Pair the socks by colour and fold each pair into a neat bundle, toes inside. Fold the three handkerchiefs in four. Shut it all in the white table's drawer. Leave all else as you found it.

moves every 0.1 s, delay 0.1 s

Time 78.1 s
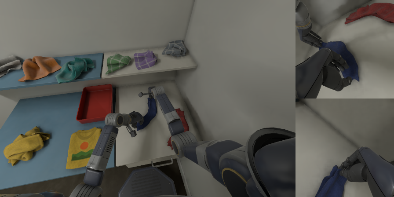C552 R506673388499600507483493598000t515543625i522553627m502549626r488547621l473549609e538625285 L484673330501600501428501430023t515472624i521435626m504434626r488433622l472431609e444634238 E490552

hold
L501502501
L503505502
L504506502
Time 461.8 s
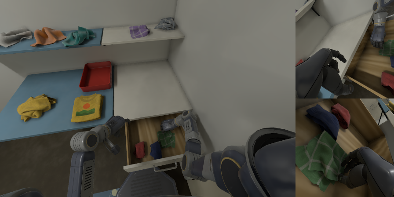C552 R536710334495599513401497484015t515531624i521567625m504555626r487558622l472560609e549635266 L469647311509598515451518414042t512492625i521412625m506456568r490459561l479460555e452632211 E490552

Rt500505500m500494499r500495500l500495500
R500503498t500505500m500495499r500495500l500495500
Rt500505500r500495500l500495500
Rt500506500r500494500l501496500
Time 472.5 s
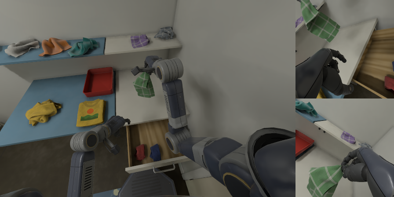C553 R501594363483592535484462591000t515556619i521567625m505539621r487552622l472554609e532623286 L468647309509598515451518415042t512492625i521412625m506456568r490459561l479460555e450632210 E490552

hold
Li500499500
Lt501504500i500495501m500501510r500501503
Lt502511500i500489500m499494532r500503521l502504510
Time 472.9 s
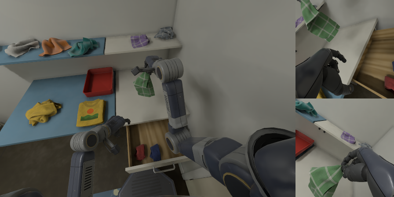C553 R501594363483592535484462591000t515556619i521567625m505539621r487552622l472554609e532623286 L468647309509598515451518415043t512492625i521412625m506456568r490459561l479460555e450632210 E490552

Lt503515500i500488500m498468552r497480553l501498536
Lt503514499i500488498m499445545r495445557l497468551
Lt501510498i499494499m500445524r497438537l489436536
Li499497499m498466505r500456509l491442513
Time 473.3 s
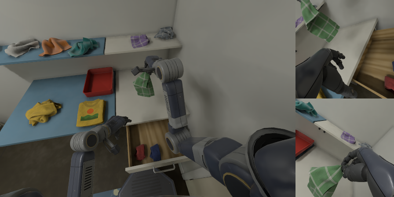C553 R502594363483592535484462591000t515556619i521567625m505539621r487552622l472554609e532623286 L468647309509598515451518415085t515508624i521397625m505418624r486428621l474448603e450632210 E490552

Lm499485500r502482499l499468497
Lt500502500m499494500r501490498l501489496
Ll502494497
Lr500496499l501495497
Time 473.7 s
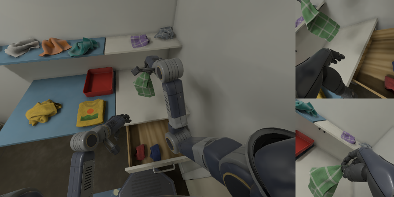C553 R501594363483592535484462591000t515556619i521567625m505539621r487552622l472554609e532623286 L468647309509598515451518415096t515512623i521397625m504395626r488397622l471400605e450632210 E490552

hold
hold
hold
hold
hold
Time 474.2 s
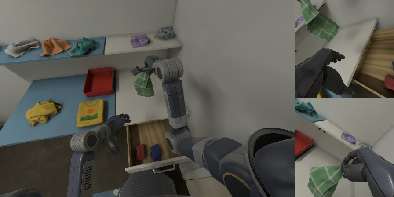C553 R501594363483592535484462591000t515556619i521567625m505539621r487552622l472554609e532623286 L468647309509598515451518415096t515512623i521398625m504394626r488393621l472397603e450632210 E490552

hold
hold
hold
hold
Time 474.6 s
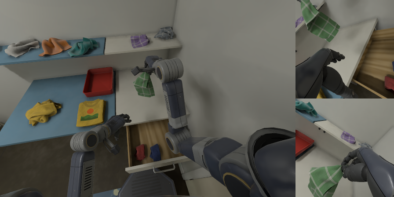C553 R501594363483592535484462591000t515556619i521567625m505539621r487552622l472554609e532623286 L468647309509598515451518415096t515512623i521398625m504394626r488393621l472397603e450632210 E490552

hold
hold
hold
hold
hold
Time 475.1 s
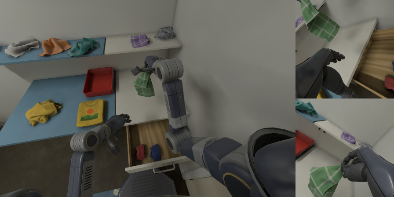C553 R501594363483592535484462591000t515556619i521567625m505539621r487552622l472554609e532623286 L468647309509598515451518415096t515512623i521398625m504394626r488393621l472397603e450632210 E490552

hold
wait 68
R498501499500497499500
R496502498500494498500
R495503498499491498500
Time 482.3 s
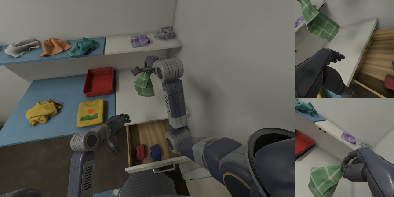C553 R501594363483592535483463591000t515556619i521567625m505539621r487552622l472554609e533623286 L468647309509598515451518415096t515512623i521398625m504394626r488393621l472397603e450632210 E490552

R494504498498489498500
R494504498498488497500
R493505498499487496500
R492506497498486496500
